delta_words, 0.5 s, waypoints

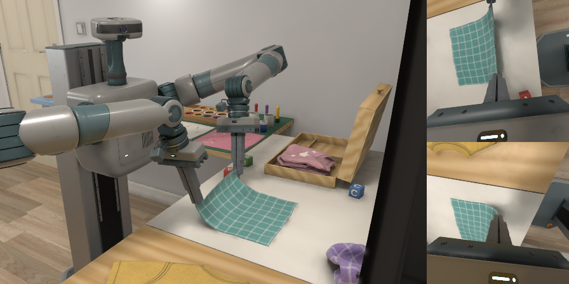R -49 469 881, 26 95 16, -83 14 53, 1. L 72 473 1064, -1 95 -30, -86 15 50, 2. Base. Camera 549, 0 33 94, 100 1 0

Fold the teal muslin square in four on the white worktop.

R right 37 up 26 near 20 tipaway 2 ccw 1 tipleft 6 close 1 L right 35 up 22 near 14 tipaway 4 cw 1 tipleft 5 close 2
